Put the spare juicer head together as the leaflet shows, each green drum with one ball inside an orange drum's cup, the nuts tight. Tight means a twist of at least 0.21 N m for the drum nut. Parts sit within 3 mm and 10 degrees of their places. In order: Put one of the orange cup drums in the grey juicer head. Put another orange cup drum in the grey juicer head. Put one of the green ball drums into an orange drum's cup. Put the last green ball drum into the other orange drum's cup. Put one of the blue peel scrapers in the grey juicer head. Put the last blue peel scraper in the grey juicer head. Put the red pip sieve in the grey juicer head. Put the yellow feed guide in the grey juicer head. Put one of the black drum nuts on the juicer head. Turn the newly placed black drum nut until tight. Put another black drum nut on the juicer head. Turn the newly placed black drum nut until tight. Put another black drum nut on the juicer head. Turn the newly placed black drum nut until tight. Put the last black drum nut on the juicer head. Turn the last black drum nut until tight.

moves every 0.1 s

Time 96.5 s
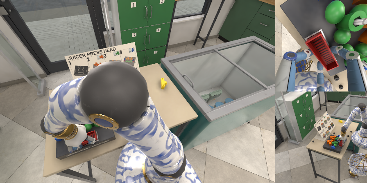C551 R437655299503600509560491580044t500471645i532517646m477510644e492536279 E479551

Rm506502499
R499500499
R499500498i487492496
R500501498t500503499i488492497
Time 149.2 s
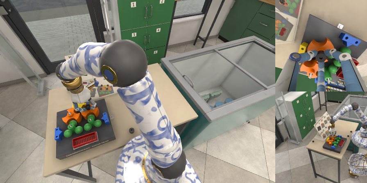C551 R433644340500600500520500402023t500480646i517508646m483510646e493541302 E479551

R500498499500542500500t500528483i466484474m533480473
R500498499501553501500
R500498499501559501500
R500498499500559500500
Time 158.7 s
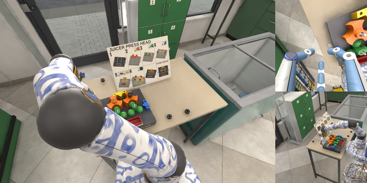C551 R433636340500600500586500450041t500472646i525514646m475514647e475546275 E479551

hold
hold
hold
hold
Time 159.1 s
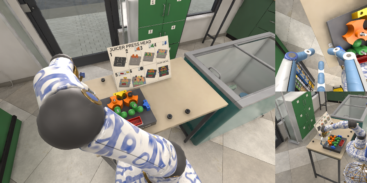C551 R433636340500600500586500450041t500472646i525514646m475514647e474546275 E479551

hold
hold
R500502501500499500500
R500504503500497500500
R501506508500492500500
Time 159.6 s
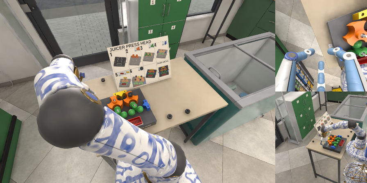C551 R433637341500600500588500453041t500472646i525514646m475514647e473546275 E479551

R501506514501486500500
R501507524501477501500
R501509533501468501500
R502511542502460500500
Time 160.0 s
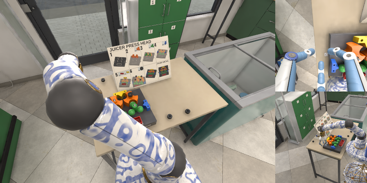C551 R433640352499600501599501488041t500472646i525514646m475514647e472548283 E479551

R502511547503454500500
R502511550503450500500
R502512552503448500500
R502513553503448499500
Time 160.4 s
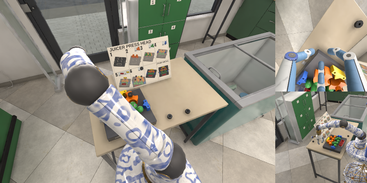C551 R434645373498600504582499557041t500472646i525514646m475514647e471555300 E479551

R502513552503448499500
R503513552503448499500
R503514552504448499500
R502514551504449499500e506534541
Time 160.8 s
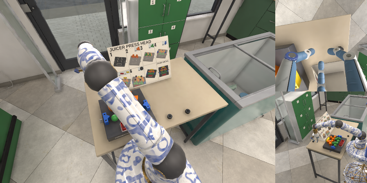C551 R435651395496600506522495597041t500472646i525514646m475514647e473565319 E479551

R501514549504452498500
R501514544504456498500
R501514537503462498500
R501513527503471499500
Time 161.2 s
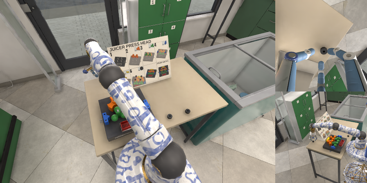C551 R435657412495600508463491593041t500472646i525514646m475514647e476583335 E479551

R501513519502481499500
R500509511502489500500
R499508505501495500500
hold
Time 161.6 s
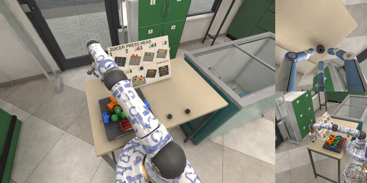C551 R435661416494599509451490586041t500472646i525514646m475514647e478591340 E479551

R500501501
hold
R500500500
hold
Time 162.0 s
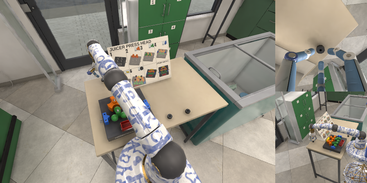C551 R435661417494599509451489587041t500472646i525514646m475514647e478592340 E479551

hold
hold
R500503500500492499500
R499506499501485499500
R498511499501482499500
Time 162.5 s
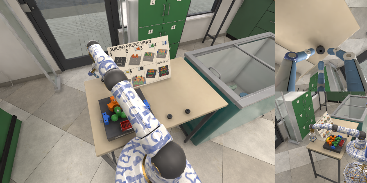C551 R435662417494599509442489581041t500472646i525514646m475514647e478592340 E479551

R498513499501483499500t500502500i498499500m503498499
R499513500501489499500t500507500i493496500m508495499
R500511500t500511501i490494500m510494500
R499508499t500502500i496498499m503498499
